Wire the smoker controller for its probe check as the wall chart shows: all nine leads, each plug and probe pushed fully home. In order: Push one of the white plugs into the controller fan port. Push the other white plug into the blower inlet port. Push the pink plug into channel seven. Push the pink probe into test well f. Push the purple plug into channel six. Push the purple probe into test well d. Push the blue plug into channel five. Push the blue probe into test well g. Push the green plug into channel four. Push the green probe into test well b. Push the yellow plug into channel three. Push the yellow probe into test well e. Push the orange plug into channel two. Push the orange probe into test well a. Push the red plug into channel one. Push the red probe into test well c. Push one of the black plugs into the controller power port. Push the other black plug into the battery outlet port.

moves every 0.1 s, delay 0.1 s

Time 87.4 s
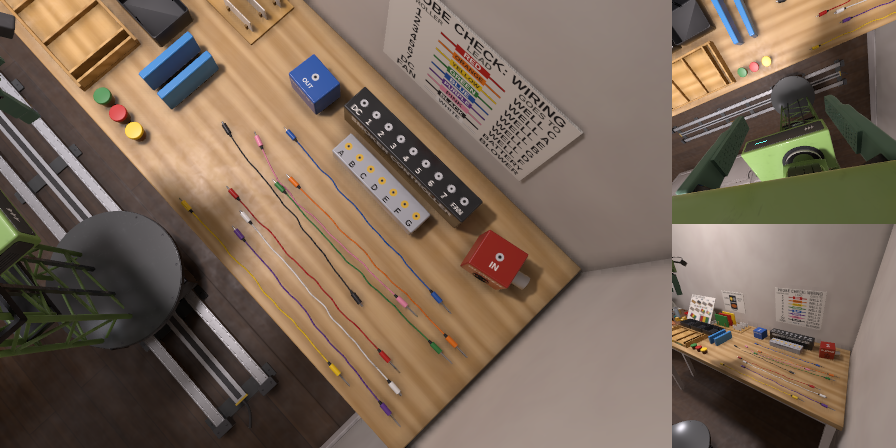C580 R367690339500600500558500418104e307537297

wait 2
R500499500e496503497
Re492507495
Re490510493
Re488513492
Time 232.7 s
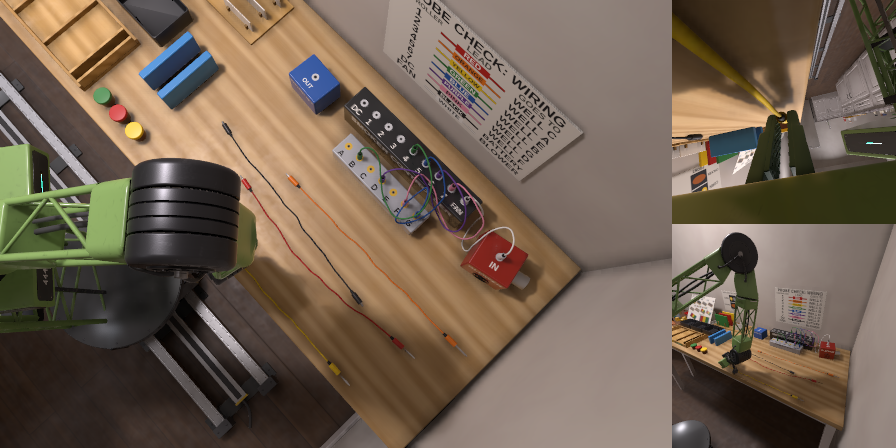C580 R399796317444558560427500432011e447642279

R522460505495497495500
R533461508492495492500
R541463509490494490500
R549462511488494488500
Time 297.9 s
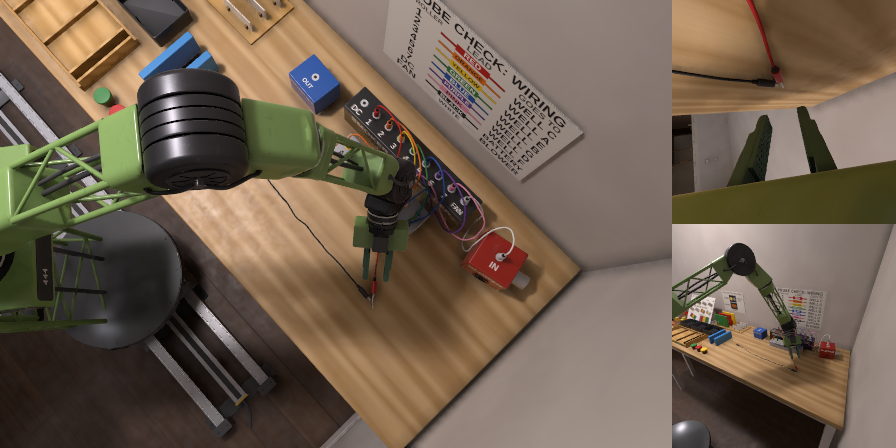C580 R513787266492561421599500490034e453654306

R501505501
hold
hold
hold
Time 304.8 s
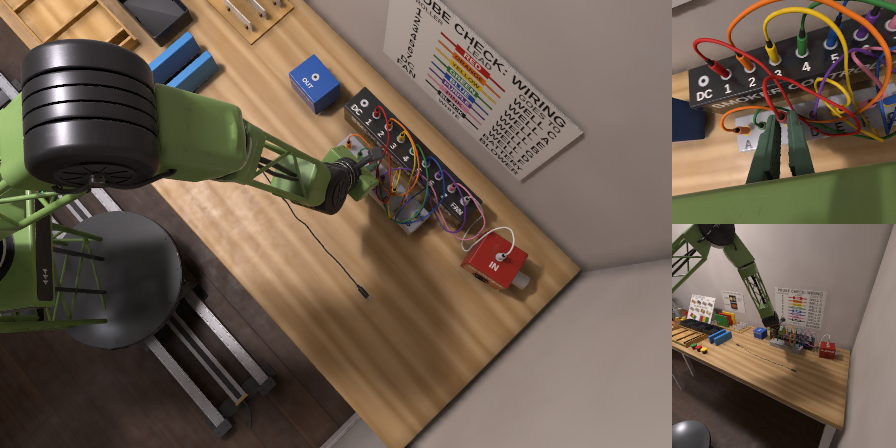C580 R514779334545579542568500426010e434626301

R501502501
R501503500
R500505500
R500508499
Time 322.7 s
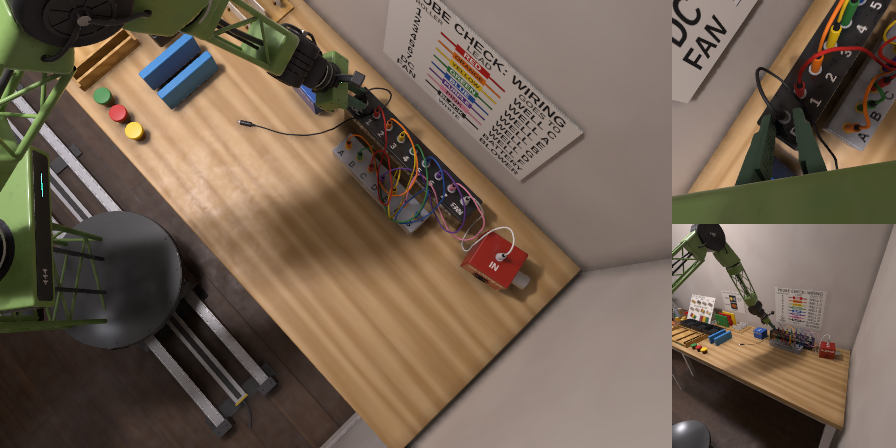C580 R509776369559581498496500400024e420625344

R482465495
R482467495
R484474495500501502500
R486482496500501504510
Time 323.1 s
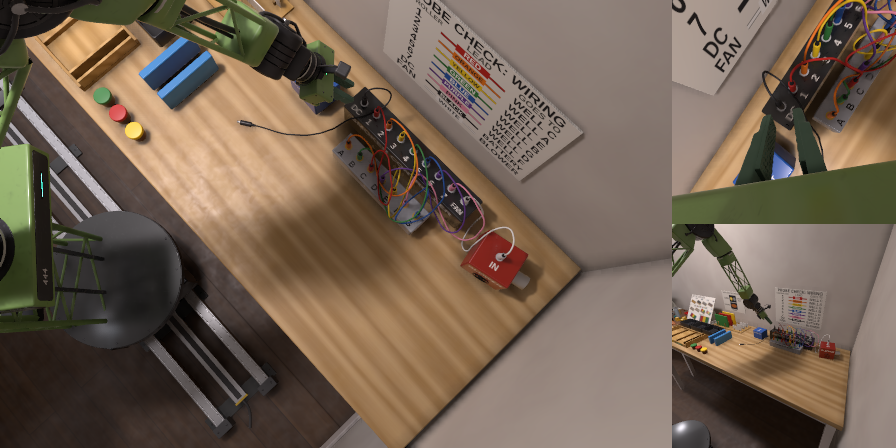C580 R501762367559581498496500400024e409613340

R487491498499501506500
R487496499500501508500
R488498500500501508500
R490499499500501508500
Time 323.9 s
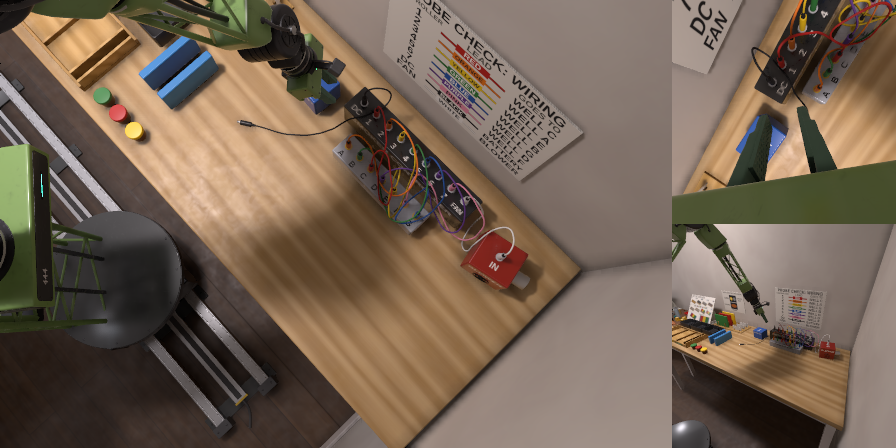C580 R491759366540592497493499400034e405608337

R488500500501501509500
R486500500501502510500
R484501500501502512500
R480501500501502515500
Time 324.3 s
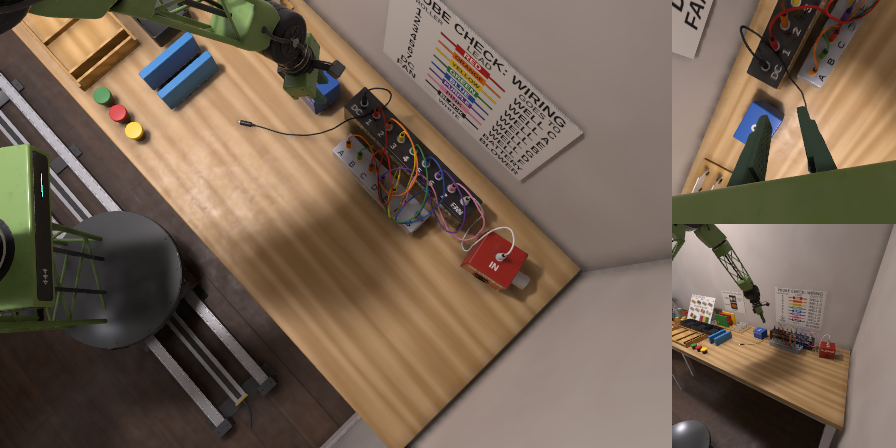C580 R485759366526597497491499400034e405607335

R476501500502502518500
R471501500502503521500
R462501499503504528500
R454503499505504534500
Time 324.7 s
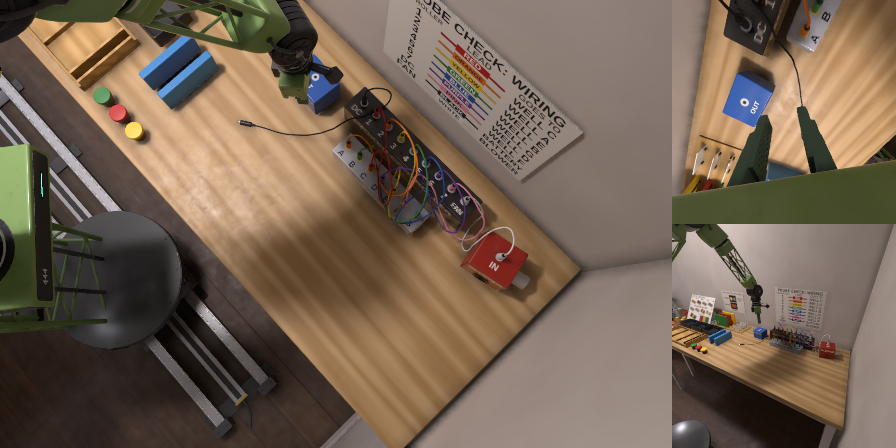C580 R472759366494600500486499401034e408609333

R449508500506505538500
R447516500507505540500
R448527499507505540500
R453534499507505536500
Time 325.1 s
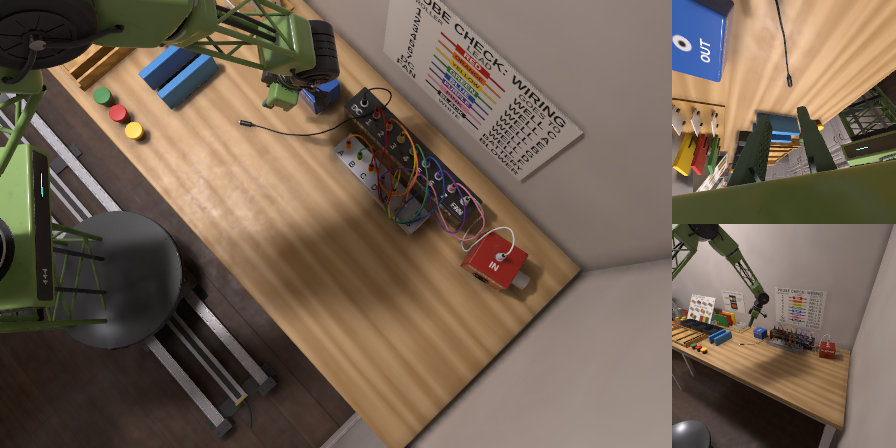C580 R450766366443581512480500402034e422622333

R463538499506504529500
R473537498504503521500
R485535498502501512500
R494530499
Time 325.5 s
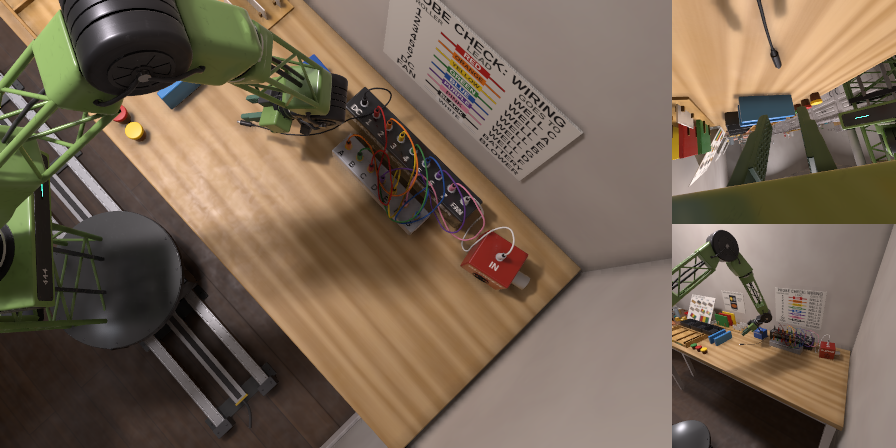C580 R438782366421559520476500403034e438642335

R498522499500500501500
R499516500
R500509500
R500504500
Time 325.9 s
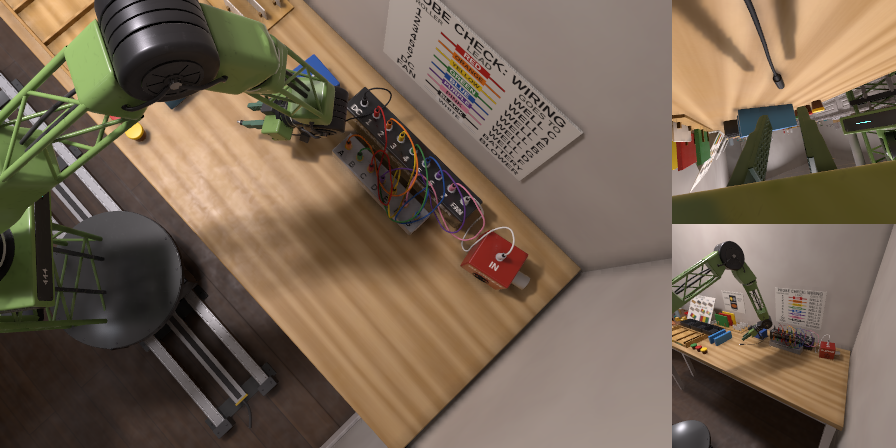C580 R438789366421558520476500403034e441648336

hold
hold
hold
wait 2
R498502500500500500489
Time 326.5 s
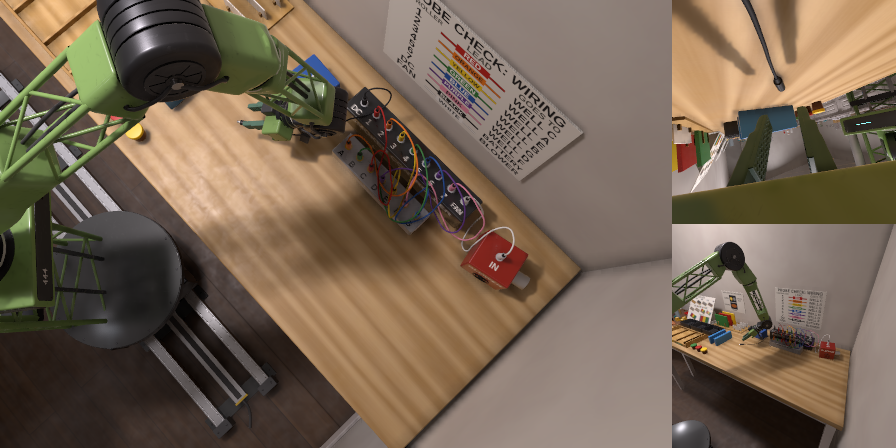C580 R438789366421558520476499403034e442648336

R496506500
R492512501
R489517501501500500500
R490519501
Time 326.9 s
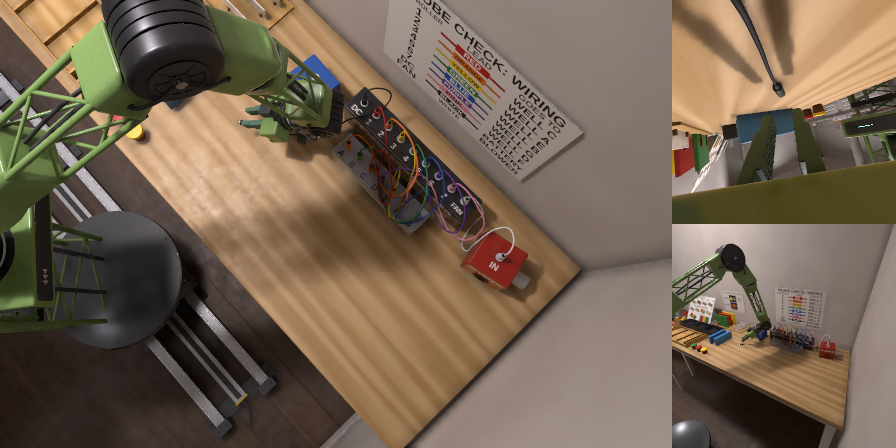C580 R435794366421558520476500403023e443651337

R494519501
R497516501
R499511500
R500506500
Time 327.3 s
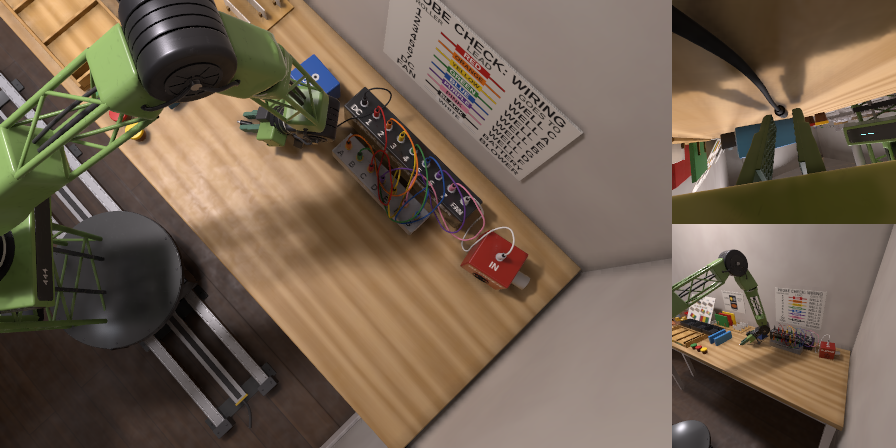C580 R433800367421558520476500403023e445656339

R500503500500500500477
R499502500
hold
hold
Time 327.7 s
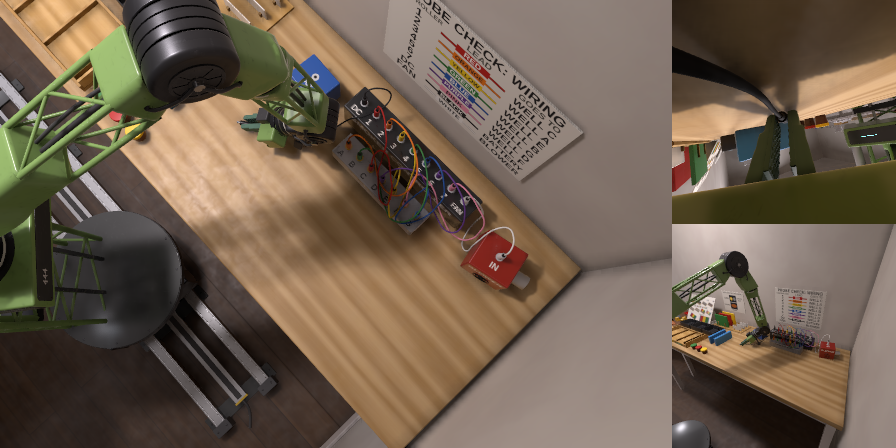C580 R433801367421558520476500403012e445657339

hold
hold
R500498500
R500492500
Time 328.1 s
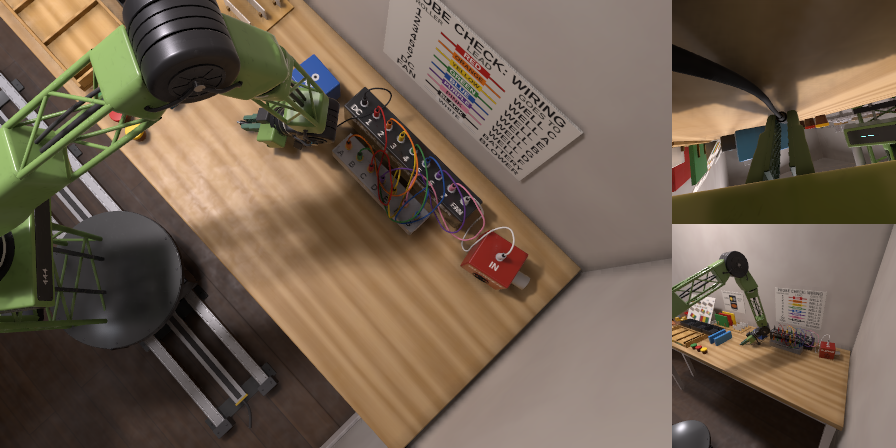C580 R433801367421558520476500403011e445657339

R499479500
R500468500
R500459500
R500456500
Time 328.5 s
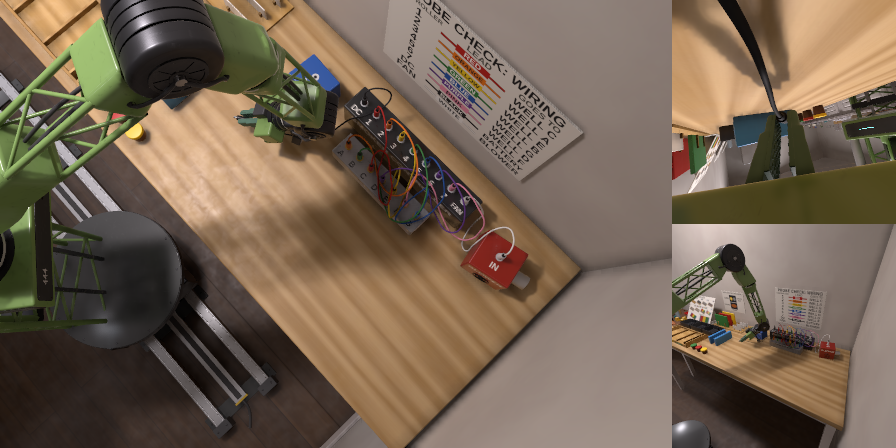C580 R433789367421558520475500403011e440646337

R501455501
R505455501500499499500
R517455502498495494500
R532455503497490488500
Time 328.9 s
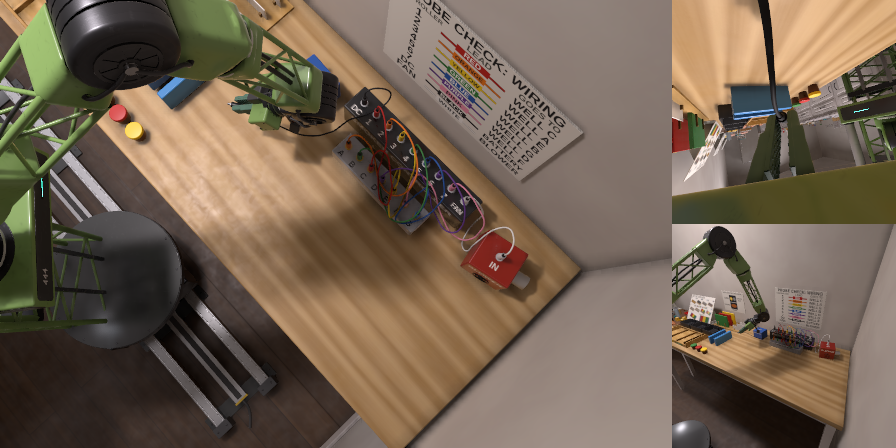C580 R436769367423561517478500402011e430631334

R549456506497485481500
R564458507498481475500
R572463509500479471500
R574471510502478469500
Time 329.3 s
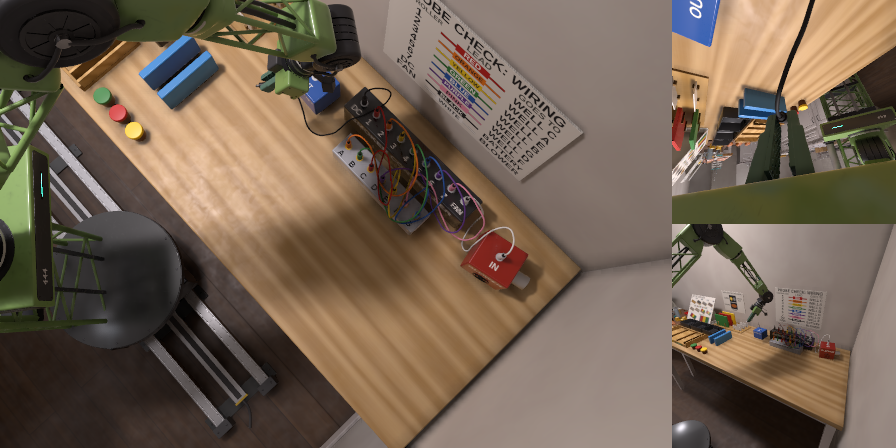C580 R461751370446584498504501400011e418619336

R570484510505478469500
R562493512507477469500
R551499514509477469500
R539500515512478470500
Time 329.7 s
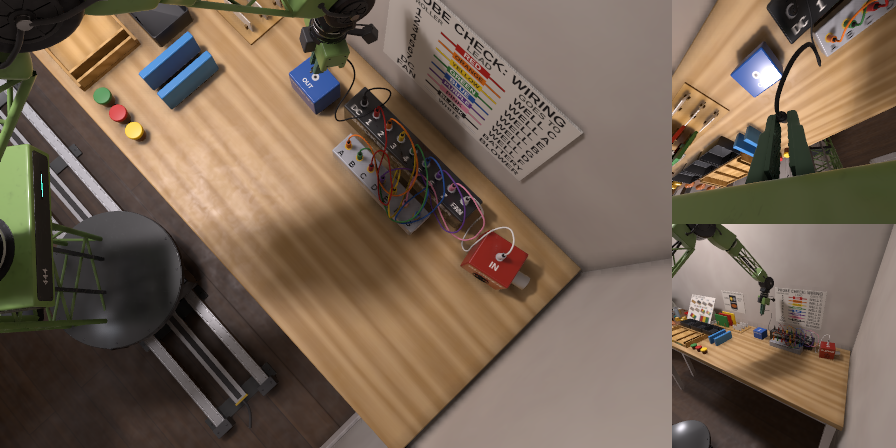C580 R488746375489599496538501407011e412614337

R524500514514480474500
R511501514514482478500
R499501514512485482500
R492500511511488486500
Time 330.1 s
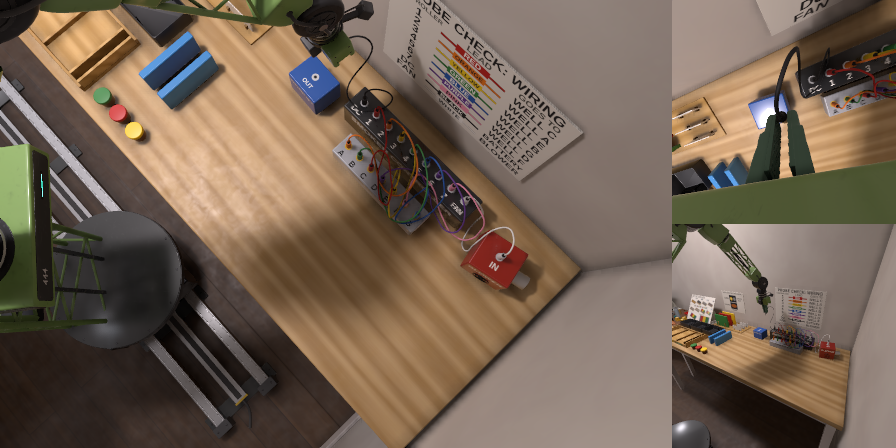C580 R494746381520597516561501421011e405606334

R490500508509490489500
R490501506507492492500
R491501506506494494500
R492501505505495495500
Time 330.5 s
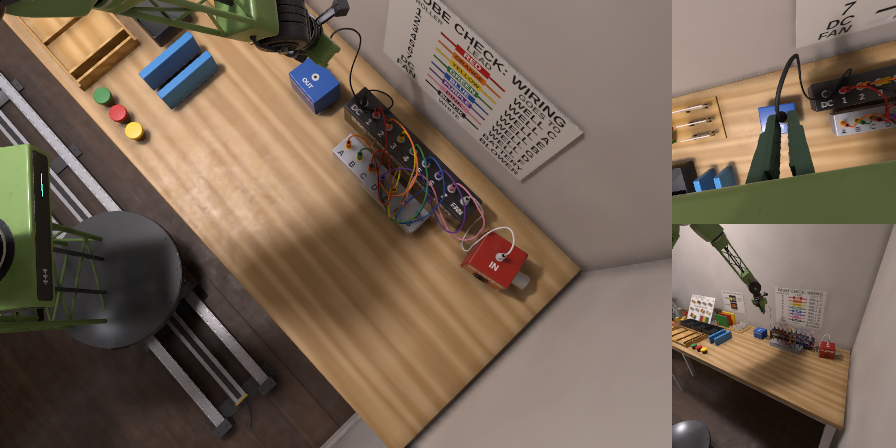C580 R490746384530591530571500429011e401603332

R493501504504496496500
R492502504504496497500
R492503504504496497500
R493503503503497497500
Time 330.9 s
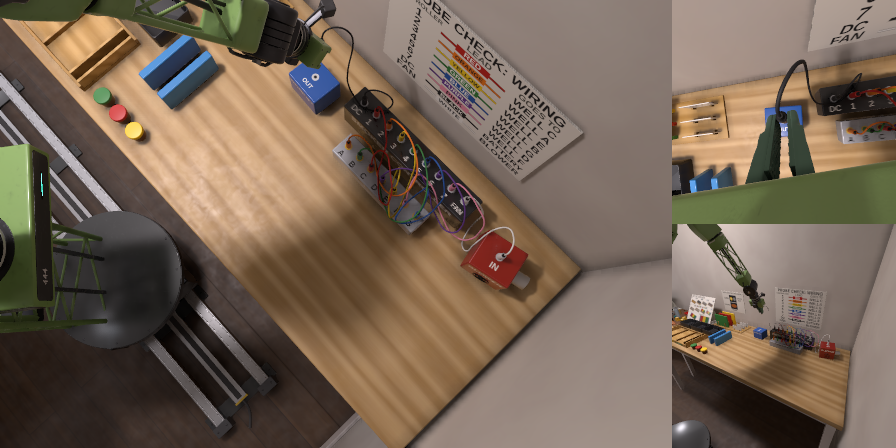C580 R486747386533587537575500433011e400602331

R493504504503497497500
R492506504504496498500
R493508503504496498500
R494512502503497497500
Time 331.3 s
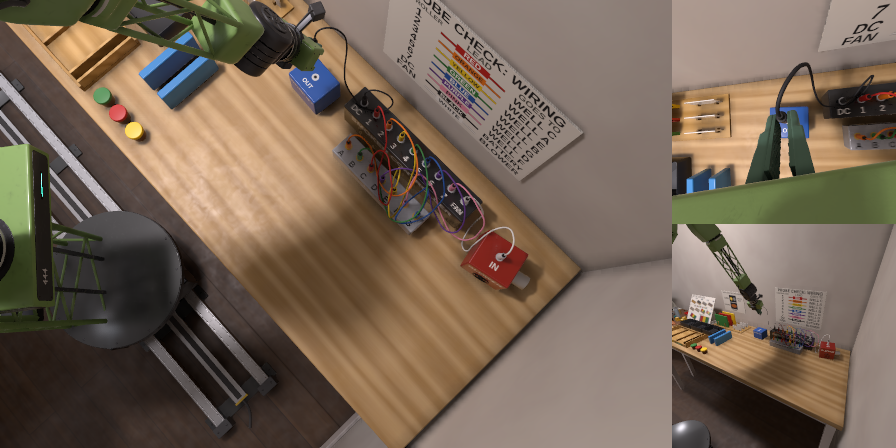C580 R483749388534584543578501437011e401602331

R495517503502498497500
R497524502
R499530501501499500500
R500535500
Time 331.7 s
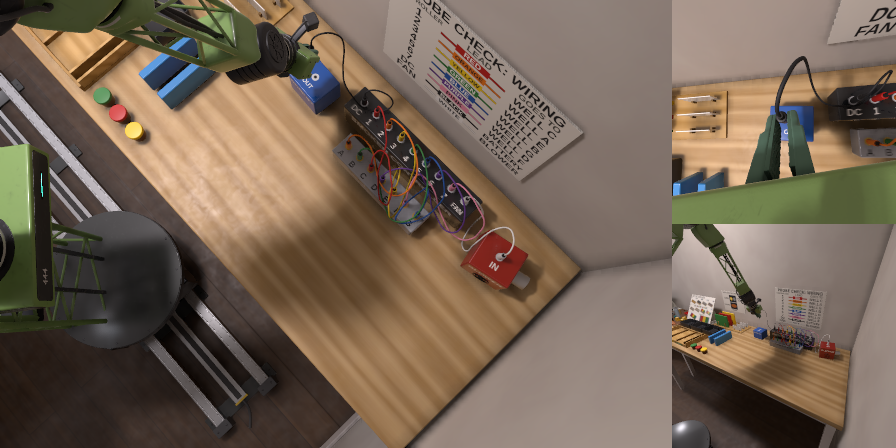C580 R482759388535582545579500439011e407608334

R500536500
R499534500
R499529500
R500522500
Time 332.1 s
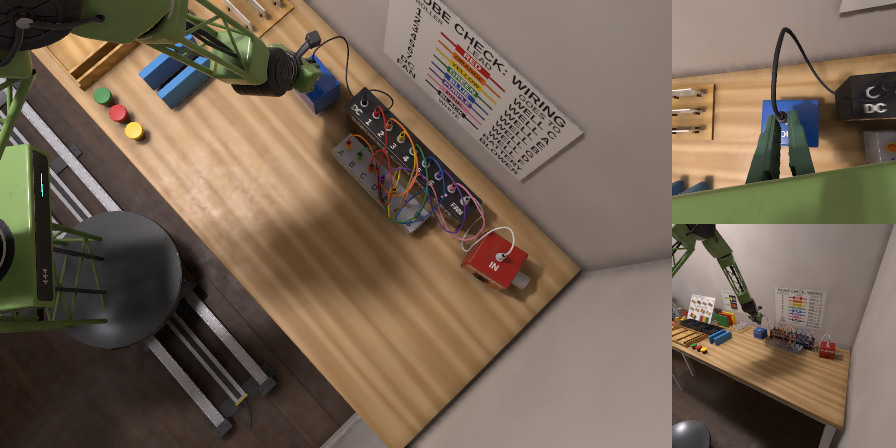C580 R481774388535582546579500439011e415617338

R500516500
R500508500
R500503500
R500501500
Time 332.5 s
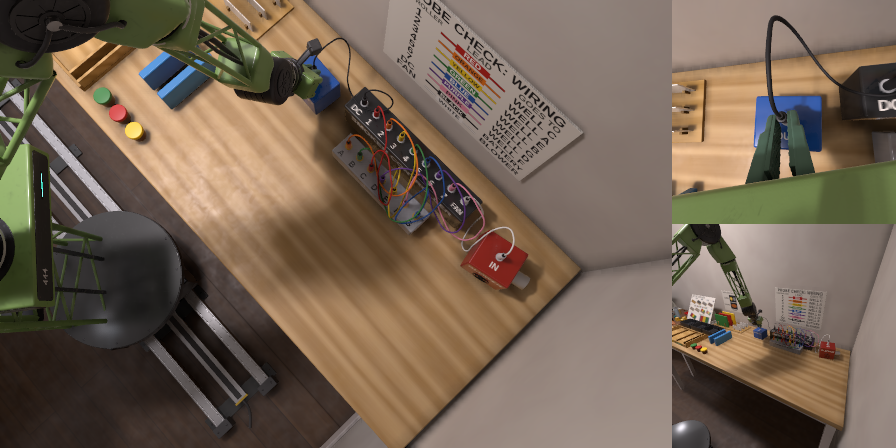C580 R482778388535582546579500439011e418620339

hold
hold
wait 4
R500500500500501499500
R500500500501501498500
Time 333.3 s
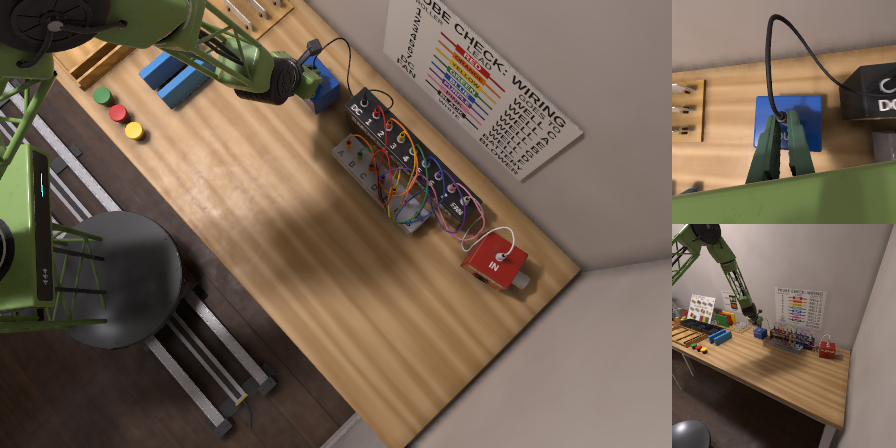C580 R482778388535582546579500439011e418621339

R501500500
R501502500501500499500
R500505500501500499500
R500508500
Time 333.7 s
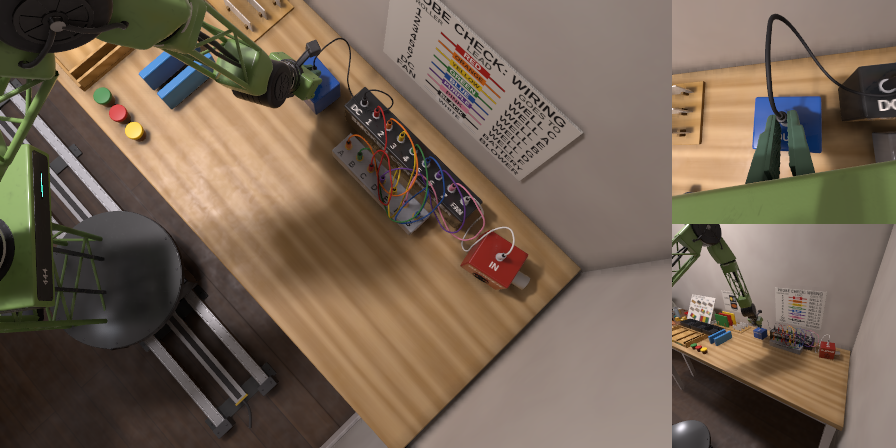C580 R482779389537580547579499438011e419622340

R500510500
R500511500
R500512500
R500513500
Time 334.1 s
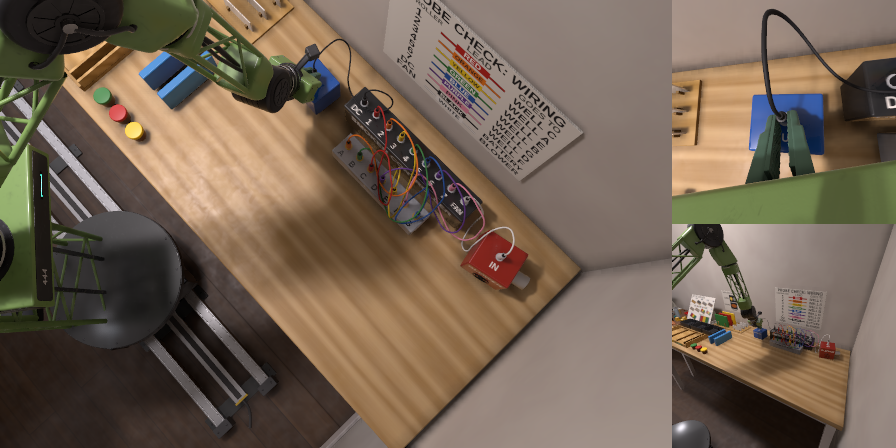C580 R482782388538579548579499439011e421624341

hold
R500509500
hold
R500508500
R500506500
R500504500
R500501500
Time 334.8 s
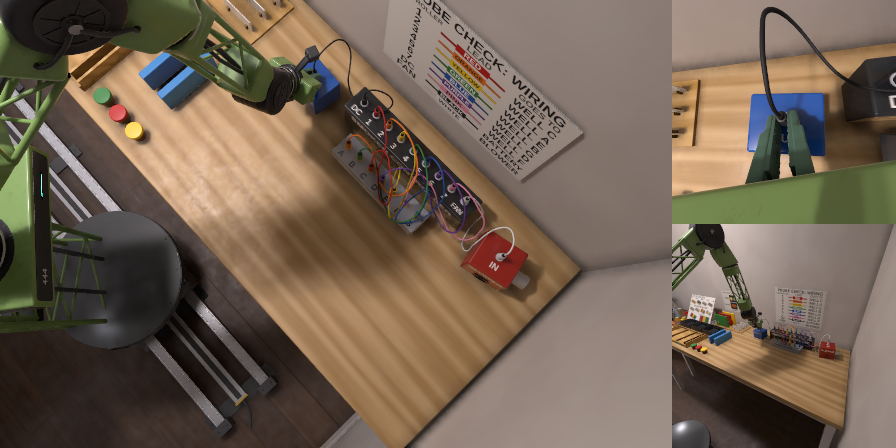C580 R482783389538579548579499439011e421624341

R500499500
hold
hold
R500499500500500500513
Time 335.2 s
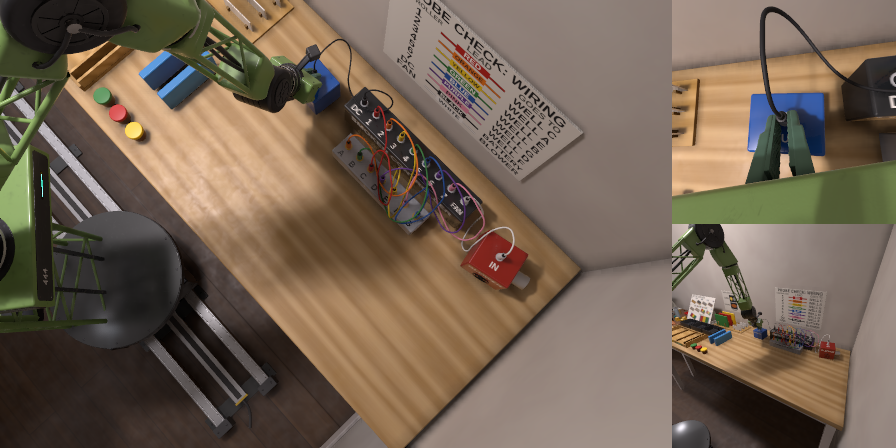C580 R482783389537580547579499438011e421624341

hold
hold
hold
hold
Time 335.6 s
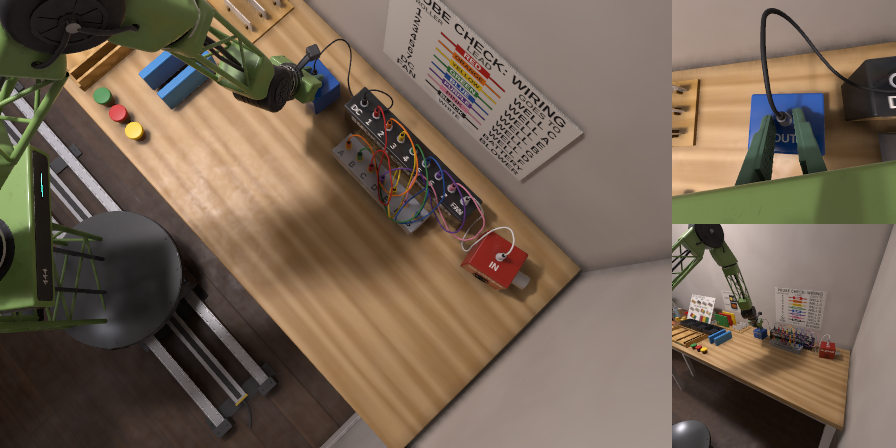C580 R482782389537580547579499438024e421624341

hold
R499498499
R498495497
R495487493
R492476489
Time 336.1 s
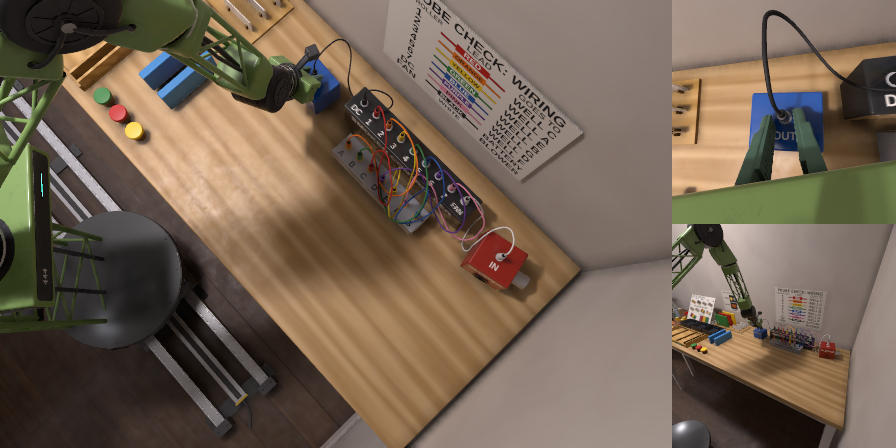C580 R481780387537580547579499438024e419621339

R489466485
R487461484
R488460482
R492461480
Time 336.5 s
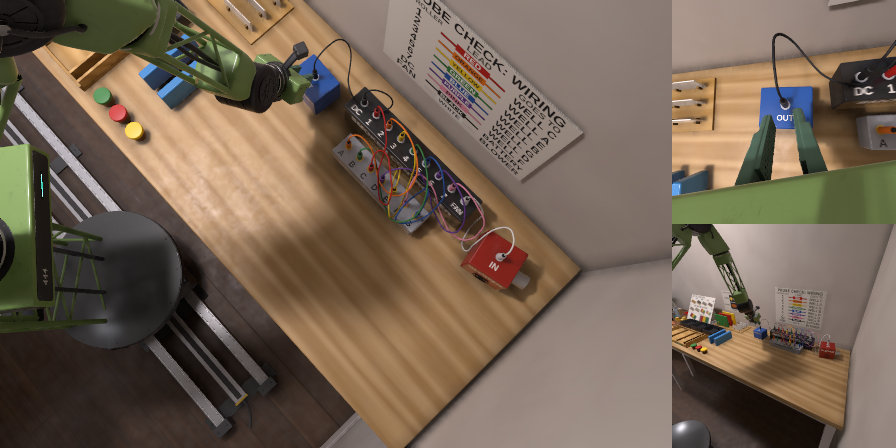C580 R476764380537580547579499438024e408608331

R498471472500500501540
R505485462500500501540
R511495451500500500540
R513499443499499500540
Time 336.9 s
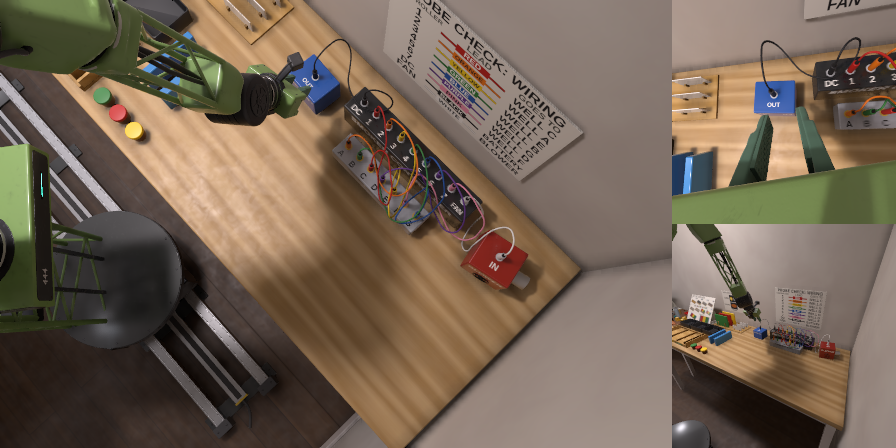C580 R477755364537580547579500438044e405601318

R513500439499499501540
R513501437499500501540
R513501437500500500531
R513500438500500500500
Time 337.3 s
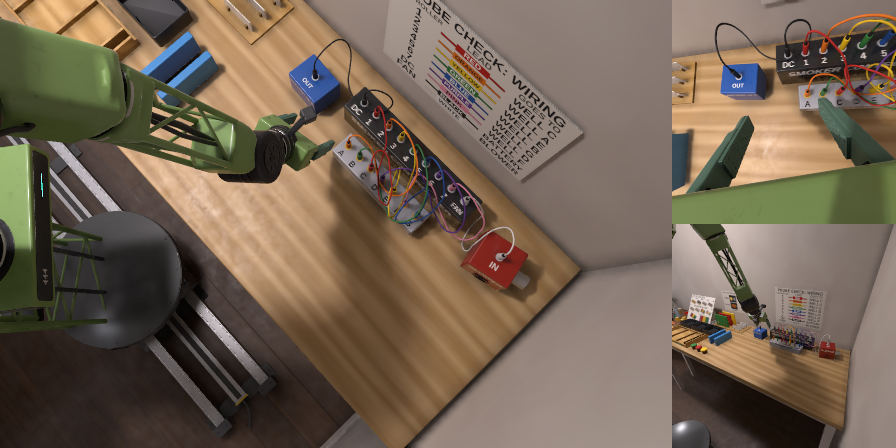C580 R482755337536581547579500439101e409601300

R513500438
R513500438499500501500
R513500438
R513500440
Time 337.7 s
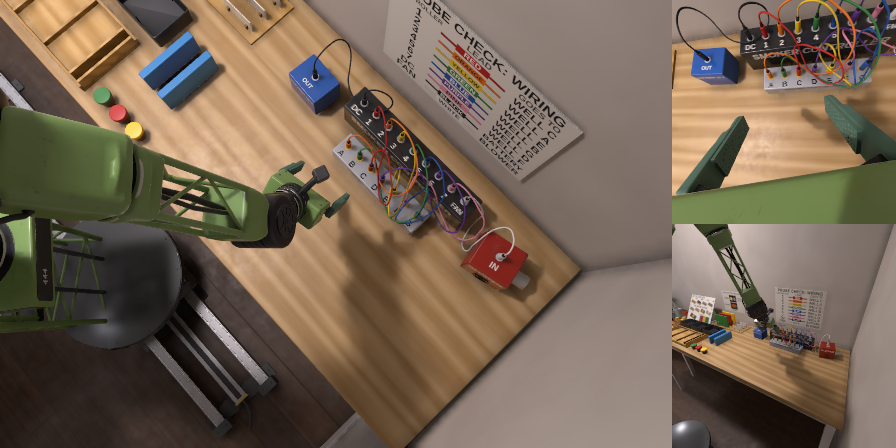C580 R488755310535581546580500439104e411602282

R511500448499501500500
R509500459
R506500474499500500500
R503500487
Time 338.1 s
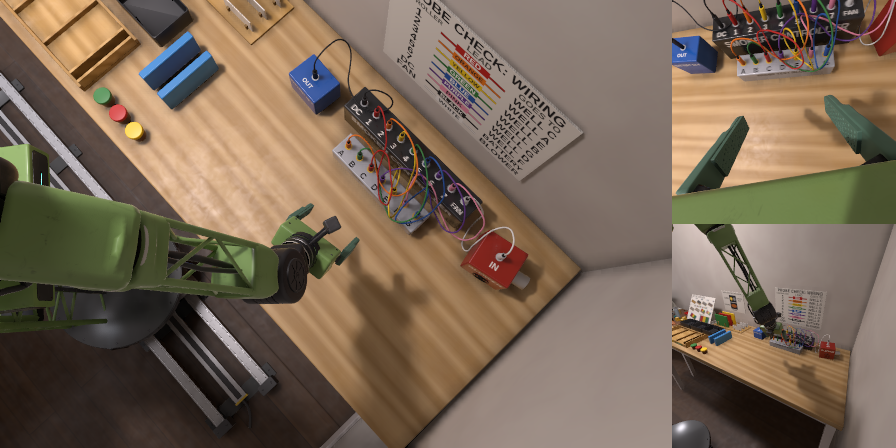C580 R491755292535582546579500439104e412603270

hold
R500500500
hold
hold
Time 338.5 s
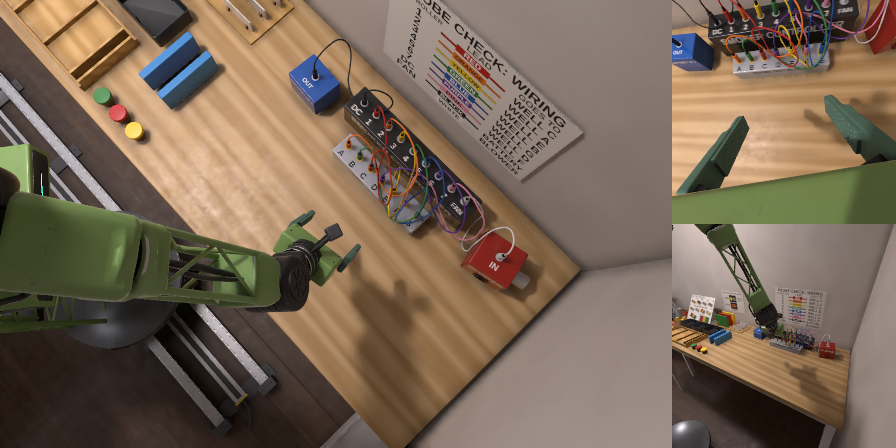C580 R492755291535582545579499439104e412603269

hold
hold
hold
hold
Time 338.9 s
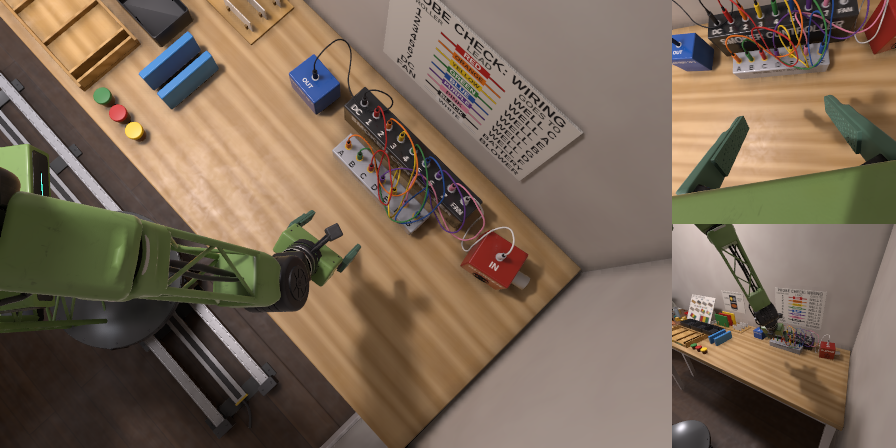C580 R492755291535582545579499439104e412603269

hold
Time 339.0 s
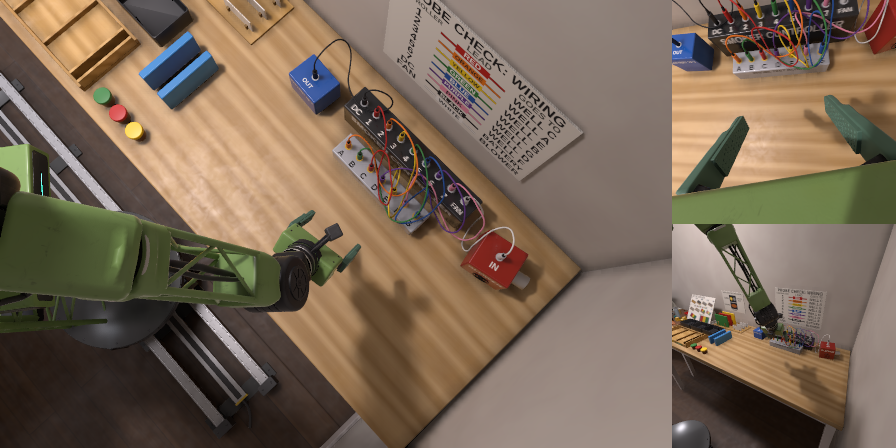C580 R492755291535582545579499439104e412603269

hold
hold
hold
hold
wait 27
done
